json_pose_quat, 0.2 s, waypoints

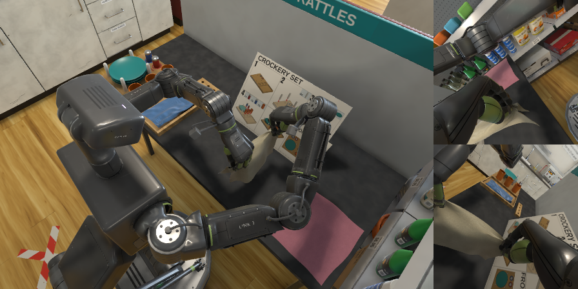R 546 -131 981, -1 1 -100, -6 100 1, 0, tips 13 45 124, 21 50 126, 4 57 124, -13 48 122, -27 50 110. L 345 -138 981, -1 0 -100, -6 100 0, 0, tips 16 -39 123, 21 -52 125, 4 -48 126, -13 -47 122, -27 -49 109. Base. Camera 11 -446 1753, 36 44 -82, 77 -64 0
{"right": {"position": [0.546, -0.131, 0.981], "rotation": [0.007, 0.028, -1.000, -0.006], "gripper": 0.000, "thumb": [0.013, 0.045, 0.124], "index": [0.021, 0.050, 0.126], "middle": [0.004, 0.057, 0.124], "ring": [-0.013, 0.048, 0.122], "little": [-0.027, 0.050, 0.110]}, "left": {"position": [0.345, -0.138, 0.981], "rotation": [0.003, 0.031, -1.000, 0.002], "gripper": 0.000, "thumb": [0.016, -0.039, 0.123], "index": [0.021, -0.052, 0.125], "middle": [0.004, -0.048, 0.126], "ring": [-0.013, -0.047, 0.122], "little": [-0.027, -0.049, 0.109]}, "base": [0.000, 0.000, 0.000]}

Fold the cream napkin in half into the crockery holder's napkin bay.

{"right": {"position": [0.545, -0.126, 0.982], "rotation": [0.005, 0.025, -1.000, 0.001], "thumb": [0.017, 0.061, 0.117], "index": [0.020, 0.038, 0.121], "middle": [0.004, 0.056, 0.124], "ring": [-0.013, 0.049, 0.122]}, "left": {"position": [0.344, -0.134, 0.982], "rotation": [0.002, 0.031, -1.000, -0.003], "thumb": [0.017, -0.050, 0.119], "index": [0.021, -0.045, 0.122], "middle": [0.004, -0.043, 0.123]}, "base": [-0.004, 0.090, 0.004]}
